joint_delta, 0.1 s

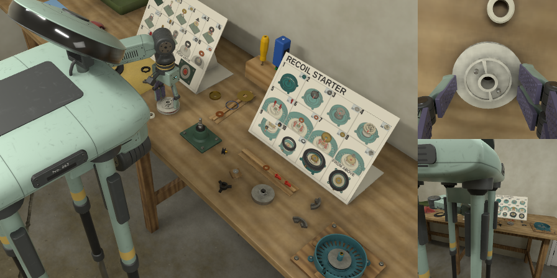R joints -99 95 79 123 79 97 146, 542 234 36, 0 0 -100, -15 99 0, 68. Torso joints 618. Base. Camera -199 -854 1163, 46 53 -71, 76 -65 0

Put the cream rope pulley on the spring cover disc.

R500497505501506497499500 B500500500
